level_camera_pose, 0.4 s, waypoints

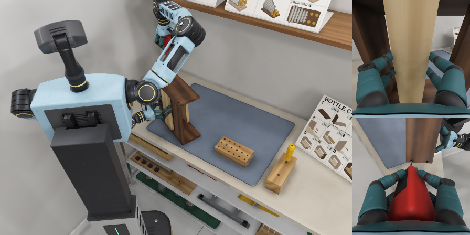R -110 819 1323, 0 100 3, -84 2 -55, 20, tips 20 -17 129, 19 18 129, -19 16 129, -19 -16 129. L -144 1101 1200, 86 0 51, 51 0 -86, 62, tips 19 38 131, 19 -40 131, -19 -40 131, -19 39 131. Base. Camera 1291, -6 71 71, 100 8 0
R473705581500600503416502445020t500500500i500500500m500500500r500500500 L464775550586500551551500414062t500500500i500500500m500500500r500500500 B500500500

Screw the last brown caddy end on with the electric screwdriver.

R473708581500600502416502446005t499531482i500455466m500457466r500544465 L464775550586500550550500414048t500461487i500558472m500557473r500444472
